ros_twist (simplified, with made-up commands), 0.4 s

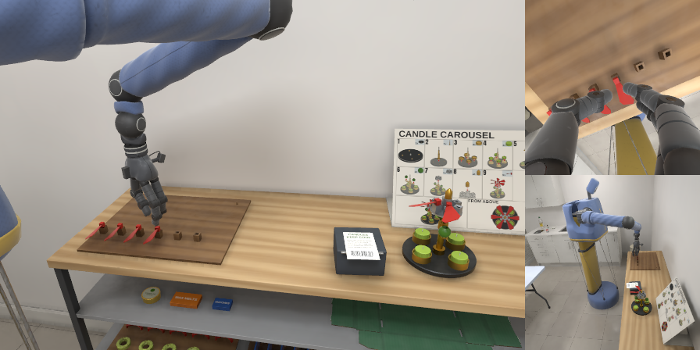R 603 50 102, 0 -1 -100, -26 -97 1, 30, tips 0 -12 176, 15 26 178, -15 54 178. Base. Camera -92 -703 638, 80 43 -41, 45 -89 -5

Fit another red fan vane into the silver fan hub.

twist: {linear: {x: -0.002, y: 0.000, z: -0.033}, angular: {x: 0.00, y: 0.00, z: 0.00}}
gripper: {position: 0.029}
thumb: {thumb_x: 0.000, thumb_y: 0.000, thumb_z: 0.000}
index: {index_x: 0.000, index_y: 0.000, index_z: 0.000}
middle: {middle_x: 0.000, middle_y: 0.000, middle_z: 0.000}
cmd_vel: {linear: {x: 0.000, y: 0.000}, angular: {z: 0.000}}
